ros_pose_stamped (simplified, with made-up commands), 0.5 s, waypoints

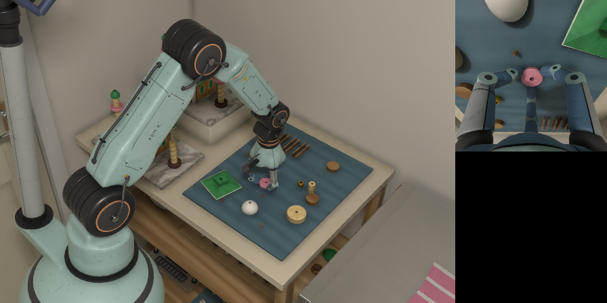R 460 -52 23, 0 0 -100, 43 90 0, 35, tips 0 -24 147, 23 13 146, -23 14 146. Base. Camera -419 -787 1180, 52 53 -67, 71 -70 0
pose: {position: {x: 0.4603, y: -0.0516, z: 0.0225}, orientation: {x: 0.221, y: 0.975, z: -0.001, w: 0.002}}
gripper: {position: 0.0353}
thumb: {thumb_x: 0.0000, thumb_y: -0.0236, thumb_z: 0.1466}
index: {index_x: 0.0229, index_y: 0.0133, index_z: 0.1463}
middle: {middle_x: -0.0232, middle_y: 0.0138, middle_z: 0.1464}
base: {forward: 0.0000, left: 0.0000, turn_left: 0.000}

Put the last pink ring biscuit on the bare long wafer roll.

pose: {position: {x: 0.4458, y: -0.0222, z: 0.0679}, orientation: {x: 0.220, y: 0.975, z: 0.001, w: 0.002}}
gripper: {position: 0.0203}
thumb: {thumb_x: 0.0000, thumb_y: -0.0212, thumb_z: 0.1462}
index: {index_x: 0.0193, index_y: 0.0116, index_z: 0.1451}
middle: {middle_x: -0.0198, middle_y: 0.0119, middle_z: 0.1451}
base: {forward: 0.0001, left: 0.0000, turn_left: 0.000}
